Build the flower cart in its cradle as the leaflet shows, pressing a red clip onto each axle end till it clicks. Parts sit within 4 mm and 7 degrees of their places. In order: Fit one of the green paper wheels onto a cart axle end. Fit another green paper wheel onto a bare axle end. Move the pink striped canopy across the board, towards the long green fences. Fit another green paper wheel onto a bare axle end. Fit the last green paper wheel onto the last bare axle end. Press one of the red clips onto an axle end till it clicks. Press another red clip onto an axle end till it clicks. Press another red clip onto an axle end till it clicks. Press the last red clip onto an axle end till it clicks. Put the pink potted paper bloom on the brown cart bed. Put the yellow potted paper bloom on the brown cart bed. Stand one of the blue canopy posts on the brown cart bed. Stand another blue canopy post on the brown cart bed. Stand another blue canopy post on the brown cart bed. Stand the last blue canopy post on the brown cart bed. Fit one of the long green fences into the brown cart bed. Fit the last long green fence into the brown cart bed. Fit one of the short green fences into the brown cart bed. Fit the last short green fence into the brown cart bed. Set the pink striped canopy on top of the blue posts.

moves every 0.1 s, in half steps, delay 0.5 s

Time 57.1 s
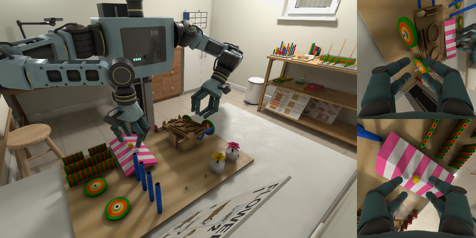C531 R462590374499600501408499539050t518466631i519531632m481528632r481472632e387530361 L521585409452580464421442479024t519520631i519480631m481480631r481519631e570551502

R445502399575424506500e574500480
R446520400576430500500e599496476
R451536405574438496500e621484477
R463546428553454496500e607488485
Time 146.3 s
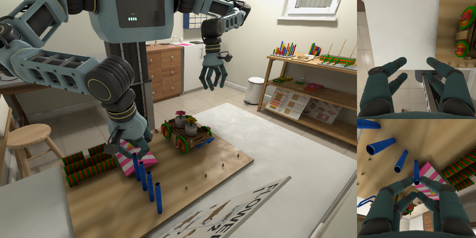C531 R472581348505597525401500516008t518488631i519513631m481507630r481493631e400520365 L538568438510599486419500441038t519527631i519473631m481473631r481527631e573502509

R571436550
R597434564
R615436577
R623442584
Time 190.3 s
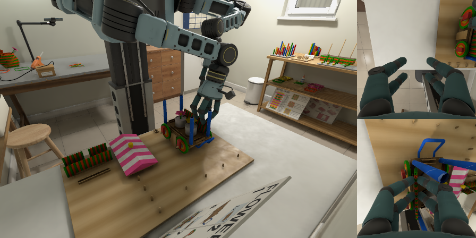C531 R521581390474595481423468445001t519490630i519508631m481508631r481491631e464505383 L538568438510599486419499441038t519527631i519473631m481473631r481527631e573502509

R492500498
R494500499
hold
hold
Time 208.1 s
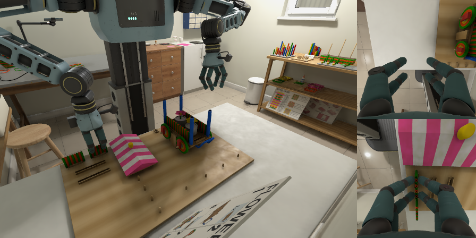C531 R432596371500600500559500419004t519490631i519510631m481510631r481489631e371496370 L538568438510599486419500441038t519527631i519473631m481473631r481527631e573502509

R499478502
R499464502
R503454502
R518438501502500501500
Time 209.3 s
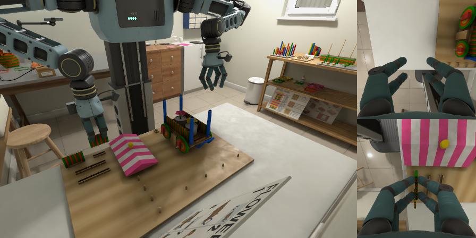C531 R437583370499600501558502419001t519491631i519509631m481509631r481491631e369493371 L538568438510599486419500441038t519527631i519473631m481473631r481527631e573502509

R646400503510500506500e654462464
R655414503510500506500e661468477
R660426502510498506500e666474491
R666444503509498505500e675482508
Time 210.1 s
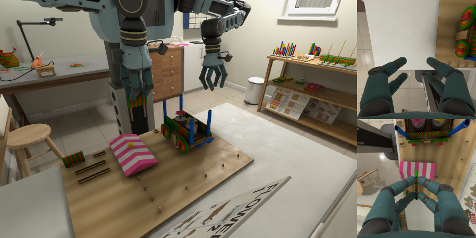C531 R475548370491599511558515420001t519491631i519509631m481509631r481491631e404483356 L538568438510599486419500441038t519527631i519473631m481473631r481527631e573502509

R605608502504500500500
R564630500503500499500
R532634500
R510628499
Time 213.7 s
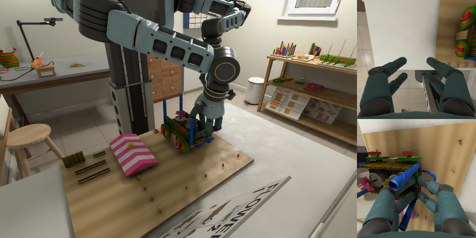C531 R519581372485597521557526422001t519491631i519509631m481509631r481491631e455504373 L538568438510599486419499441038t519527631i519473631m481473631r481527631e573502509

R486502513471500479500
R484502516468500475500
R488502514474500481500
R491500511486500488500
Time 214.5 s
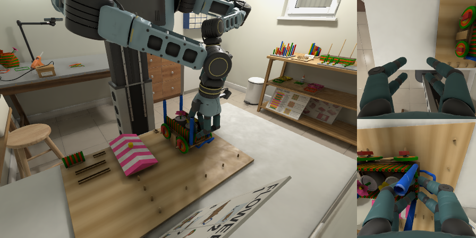C531 R518582372493599508559510420001t519491631i519509631m481509631r481491631e450501368 L538568438509599486419499441038t519527631i519473631m481473631r481527631e573502509

hold
R497498501t500504498i500494497m500494497r500506497
Rt500499500i500499500m500501500r500501500
R497496501t500498500i500502500m500502500r500498500
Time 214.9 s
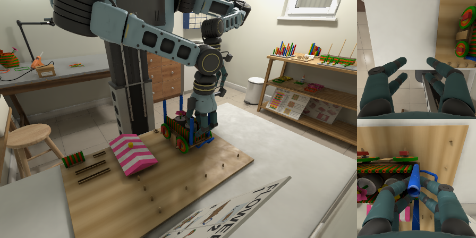C531 R518582373499600501559502419001t519491631i519509631m481509631r481491631e447499366 L538568438509599486419499441038t519527631i519473631m481473631r481527631e573502509

R497492501t500496500i500504500m500504500r500496500
R497480501t500496500i500504500r500496500e499484497
R498462499t500497500m500503500
R499432497i500502500r500498500
R498406496500502500500t500499500i500502500m500502500r500498500
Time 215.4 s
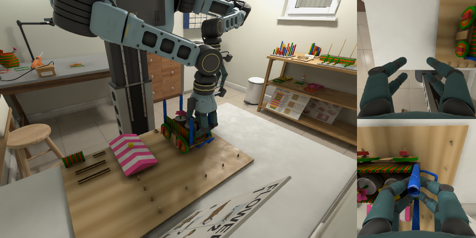C531 R518582373499600502559502419003t519491631i519509631m481510631r481491631e447499366 L538568438510599486419499441038t519527631i519473631m481473631r481527631e573502509

R490386497500514500500
R477382496499530502500
R448394494499552502500
R420412491499570502500
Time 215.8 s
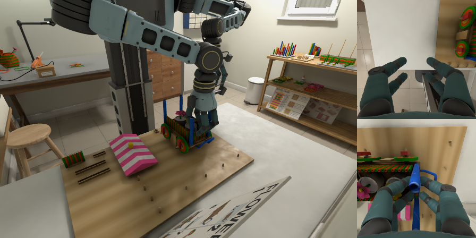C531 R518580373499600502559502419011t519486631i519513631m481513631r481487631e447498366 L538568438510599486419499441038t519527631i519473631m481473631r481527631e573502509

R394438488499582502500
R379458486501588503500
R371478484501590503500e382476477
R368492485501592503500
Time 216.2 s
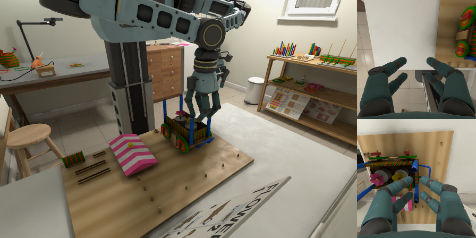C531 R517565373499600501555502416013t519485631i519515631m481515631r481485631e444490363 L538568438509599486419499441038t519527631i519473631m481473631r481527631e573502509

R368502485501592503500
R370510486501592503500
R370518486501594503500
R370524486499594502500
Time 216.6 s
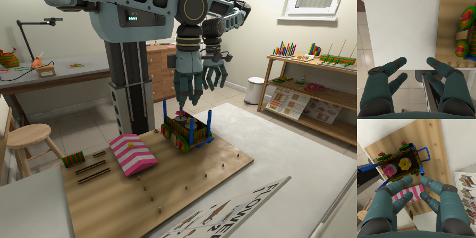C531 R504553371500600501519501402014t519485631i519515631m481515631r481485631e430483358 L538568438509599486419499441038t519527631i519473631m481473631r481527631e573502510

R370530486499598502500
R372534487499598502500
R374540486501602503500
R378546488501604503500
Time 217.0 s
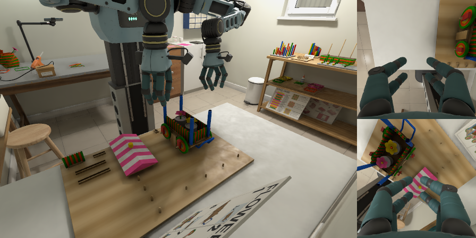C531 R484553368500600501471501404014t519485631i519515631m481515631r481485631e410481356 L538568438509599486419499441038t519527631i519473631m481473631r481527631e573502510

R380552489501606503500
R382554488499608502500
R384558489499610502500
R387562488499614502500
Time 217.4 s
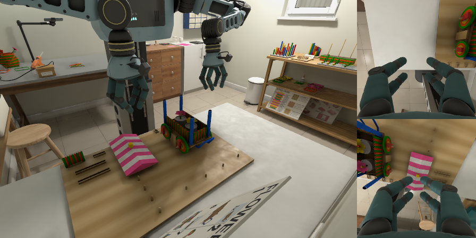C531 R465557366501600500429501430014t519485631i519515631m481515631r481485631e390483359 L538568438509599486419499441038t519527631i519473631m481473631r481527631e573502510

R391566489499614502500
R396570489499616502500
R405574489499614502500
R414574493499608502500
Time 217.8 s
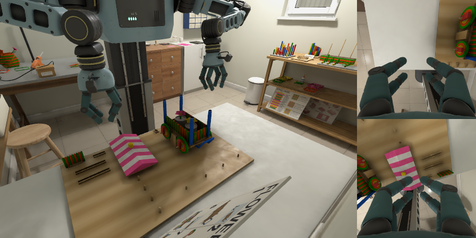C531 R449563364501600501404501471014t519485631i519515631m481515631r481485631e373488368 L538568438509599486419499441038t519527631i519473631m481473631r481527631e573502509

R434574495499584502500
R455568498499556502500
R475550500499530502500
R488530500
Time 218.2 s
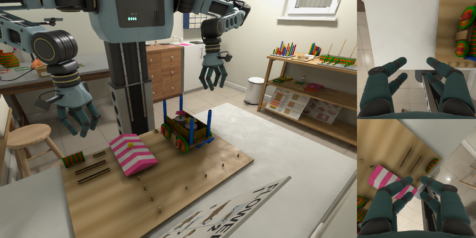C531 R432573362501600501405501531014t519485631i519515631m481515631r481485631e361491379 L538568438510599486419499441038t519527631i519473631m481473631r481527631e573502509

hold
hold
hold
hold
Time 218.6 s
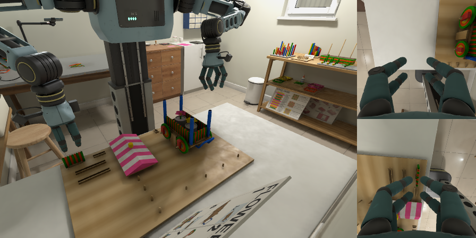C531 R419586360500600500437500577014t519485631i519515631m481515631r481485631e357491383 L538568438510599486419500441038t519527631i519473631m481473631r481527631e573502509

hold
R501500503
R503500502
hold
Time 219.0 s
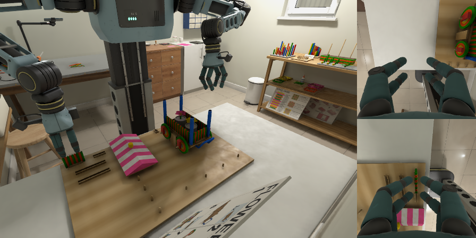C531 R417590360500600500441500581014t519485631i519515631m481515631r481485631e358491382 L538568438510599486419500441038t519527631i519473631m481473631r481527631e573502509

hold
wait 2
R501514503
R502528501498502499500
R502536501
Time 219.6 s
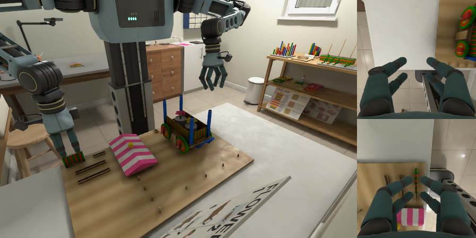C531 R417590360500600500441500581014t519485631i519515631m481515631r481485631e358491382 L538568438510599486419500441038t519527631i519473631m481473631r481527631e573502509

R502532501
R499522502
hold
hold
hold
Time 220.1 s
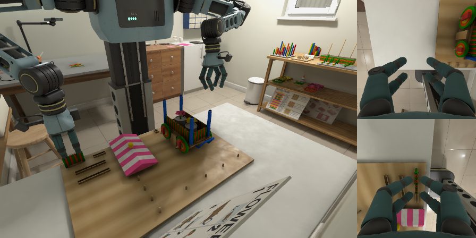C531 R418591360500600500441500581014t519485631i519515631m481515631r481485631e359492381 L538568438510599486419500441038t519527631i519473631m481473631r481527631e573502509

hold
Rt500504500i500495500m500495500r500505500
hold
Rt500504500i500495500
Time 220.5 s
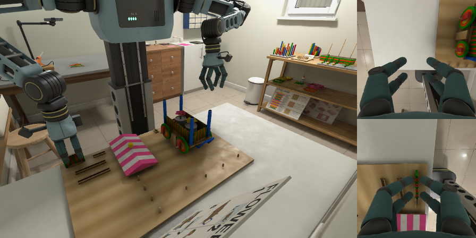C531 R418596360500600500442500581014t519485631i519515631m481515631r481485631e361493379 L538568438510599486419500441038t519527631i519473631m481473631r481527631e573502509

Rt500504500i500495500m500495500r500505500
Rt500504500i500495500m500495500r500505500
Rt500501500i500499500m500499500r500501500
Rt500503498i500494497m500495497r500505497
Rt500506497i500489494m500490495r500510495
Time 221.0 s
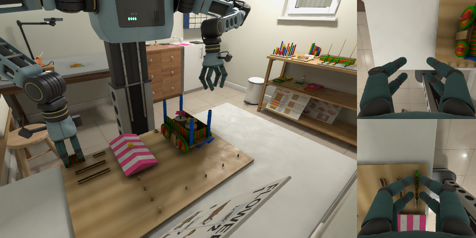C531 R418596360500600499442501581010t519487631i519513631m481513631r481487631e361493379 L538568438510599486419500441038t519527631i519473631m481473631r481527631e573502509

Rt500508496i500486493m500487493r500513493
Rm500488494r500512494
R499492502
R501482503
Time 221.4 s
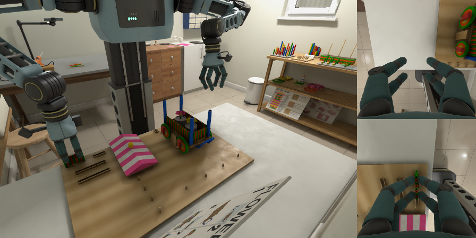C531 R418596360500600499442501581004t519490631i519510632m481510632r481490632e361493379 L538568438510599486419500441038t519527631i519473631m481473631r481527631e573502509

R501470503
R499460502502500501500
R514456503500486500500
R540456507498460499500
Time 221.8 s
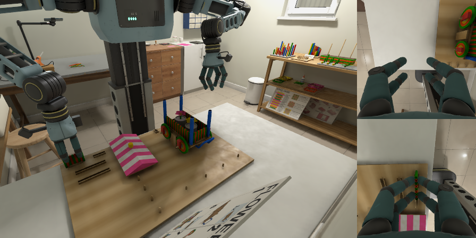C531 R418596360500600499442501581002t519491630i519508631m481509630r481491630e361493379 L538568438510599486419500441038t519527631i519473631m481473631r481527631e573502509

R571456513497434498500
R592454516494414499500
R602454519492404498500
R603452524490400497500
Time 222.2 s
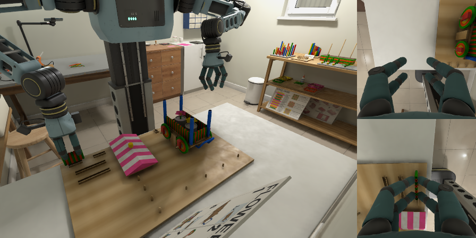C531 R418592360500600499442501581001t519491630i519509631m481509630r481491630e360492380 L538568438510599486419500441038t519527631i519473631m481473631r481527631e573502509

R603452529489398499500
R599452536489396499500e567494446
R597452539490396501500e577492445
R595452543489396503500
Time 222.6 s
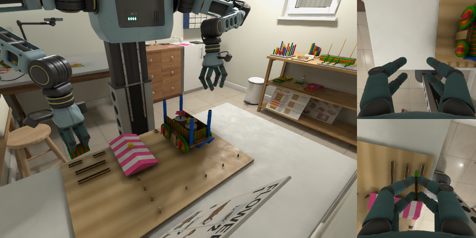C531 R426586361501600498422502563001t519491630i519509631m481509630r481491630e362492378 L538568438510599486419500441038t519527631i519473631m481473631r481527631e573502509

R592452545489396503500
R589452551486398504500
R586452556486398504500
R584452559486398504500e597478463
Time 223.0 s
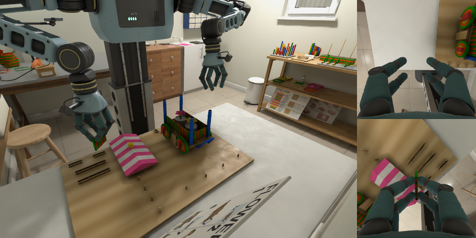C531 R442579364504600494401504514001t519491630i519509631m481509630r481491630e370493370 L538568438510599486419500441038t519527631i519473631m481473631r481527631e573502509

R581452564485398505500
R579452568484398507500
R575452570483398509500
R572452576483398509500
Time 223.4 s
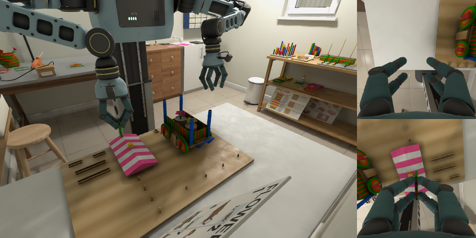C531 R457571371506599491409502459001t519491630i519509631m481509630r481491630e383491362 L538568438510599486419500441038t519527631i519473631m481473631r481527631e573502509

R569452581482398511500
R567452584482398511500
R562452589481398512500e624458518
R560452592481400512500e621454525
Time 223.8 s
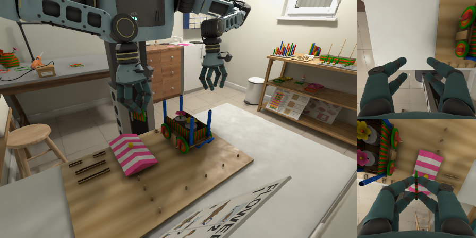C531 R468565379509599487438495422001t519491630i519509631m481509630r481491630e398488357 L538568438510599486419500441038t519527631i519473631m481473631r481527631e573502509

R553470588481406512500
R543502578484420512500
R532546557489442507500
R517584535495466504500
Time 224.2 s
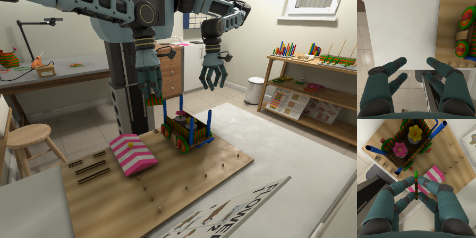C531 R481557391511598483494483402001t519491630i519509631m481509630r481491630e416483356 L538568438510599486419500441038t519527631i519473631m481473631r481527631e573502509

R504606516499484502500
R497614505500494500500
R495606501
R495588501
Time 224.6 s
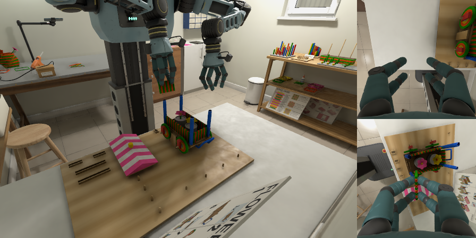C531 R490551405514597479544475414001t519491630i519509631m481509630r481491630e435477360 L538568438510599486419500441038t519527631i519473631m481473631r481527631e573502509

R495566501
R495542501
R496524500
hold
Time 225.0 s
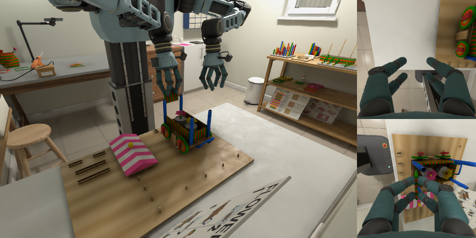C531 R493565409515597479557474422001t519491630i519509631m481509630r481491630e443484363 L538568438510599486419500441038t519527631i519473631m481473631r481527631e573502509

R498506499
hold
hold
hold
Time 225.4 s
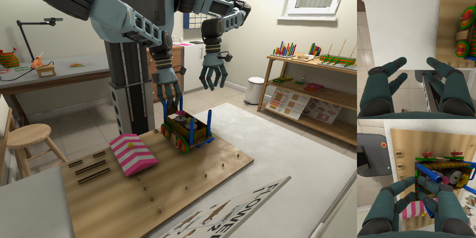C531 R493577409515597479557474422001t519491630i519509631m481509630r481491630e445491364 L538568438510599486419499441038t519527631i519473631m481473631r481527631e573502509

hold
hold
hold
R496498500
